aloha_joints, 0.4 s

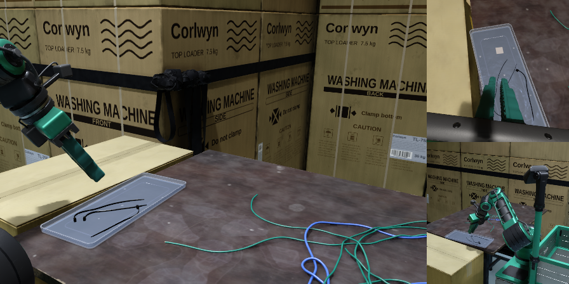R joints 72 -72 39 142 -70 32 -134, 595 111 82, 53 -16 -83, -28 -96 0, 10. Camera 101 -509 383, 79 53 -29, 56 -83 1
[1.261, -1.263, 0.687, 2.480, -1.225, 0.553, -2.335, 0.08]

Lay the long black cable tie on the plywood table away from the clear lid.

[1.273, -1.277, 0.680, 2.483, -1.258, 0.547, -2.341, 0.08]
